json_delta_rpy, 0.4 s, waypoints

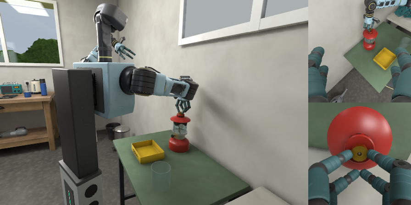R 594 -101 286, 0 0 -100, 22 97 0, 21, tips 19 -18 130, 19 19 131, -19 8 127, -19 -8 127. L 469 341 675, 35 -71 -62, -92 -39 -7, 112, tips 19 66 131, 19 -66 131, -19 -66 131, -19 66 131. Base. Camera -348 -670 600, 72 65 -23, 67 -74 2

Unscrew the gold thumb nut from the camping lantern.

{"right": {"position": {"x": -0.5, "y": -0.4, "z": -4.2}, "grip": 0.04, "thumb": {"thumb_x": -0.1, "thumb_y": 25.9, "thumb_z": -12.6}, "index": {"index_x": 0.0, "index_y": -37.6, "index_z": -22.5}, "middle": {"middle_x": 0.0, "middle_y": -24.3, "middle_z": -15.1}, "ring": {"ring_x": 0.0, "ring_y": 24.3, "ring_z": -15.1}}, "left": {"position": {"x": 0.0, "y": -0.2, "z": 0.1}, "rotation": {"roll": 0.1, "pitch": 0.0, "yaw": 0.0}}, "base": {"forward": -0.1, "left": 0.3, "turn_left": 0.0}}
